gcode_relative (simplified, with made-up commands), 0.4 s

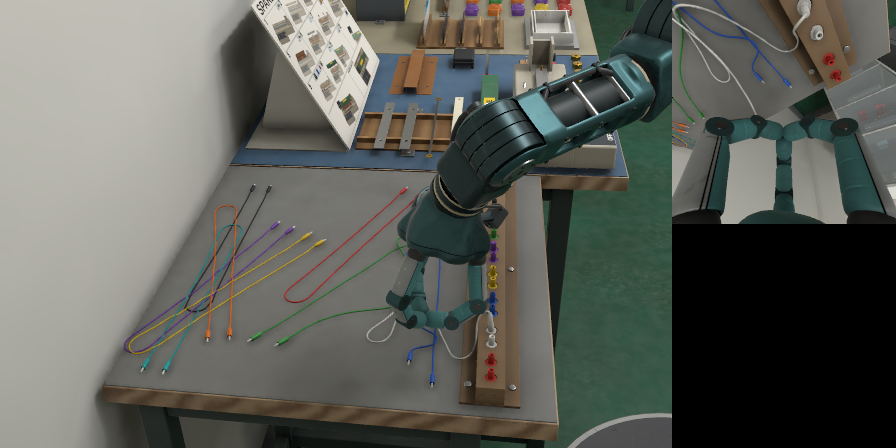R 460 276 89, 19 25 -95, -39 90 16, 2, tips 0 -10 136, 7 4 135, -9 5 136. Base. Camera 411 978 677, 16 -83 -54, -99 -16 -6

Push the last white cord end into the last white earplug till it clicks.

G91 G1 X-66.1 Y-4.1 Z-2.9 A-15.1 B18.3 C36.5 S0.4
M100 (thumb) 0.0 -1.9 0.8
M100 (index) 2.0 2.0 1.2
M100 (middle) -2.0 1.0 2.0
